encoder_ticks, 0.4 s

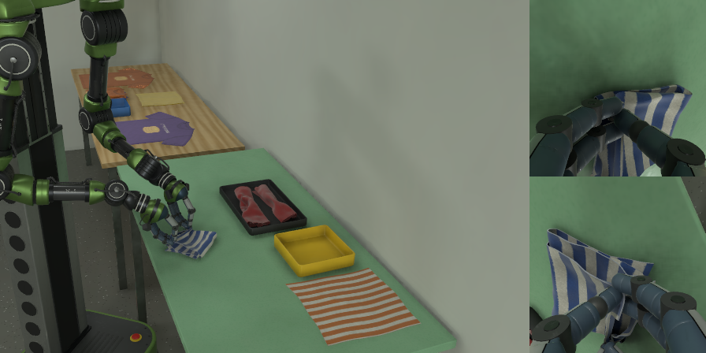R joints -32 -23 106 -39 -22 -128, 421 -42 41, 40 23 -89, -89 -15 -44, 0, tips 0 -4 146, 12 3 148, -12 7 147. L joints -29 -24 105 -46 -19 -123, 428 69 37, 44 -19 -88, 88 -12 47, 0, tips 0 5 146, 12 -5 148, -12 0 146. Torso joints 755. Base. Camera 1128 -1476 1014, -24 87 -43, 96 28 3
1685,1785,3257,1603,1798,593,0,0,-4,146,12,3,148,-12,7,147,1722,1772,3248,1519,1827,654,0,0,5,146,12,-5,148,-12,0,146,755,0,0,2048

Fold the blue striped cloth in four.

1683,1783,3255,1589,1801,606,0,0,10,139,12,-9,142,-12,-5,142,1723,1772,3248,1518,1826,656,0,0,-8,139,12,7,142,-12,10,141,755,0,0,2048
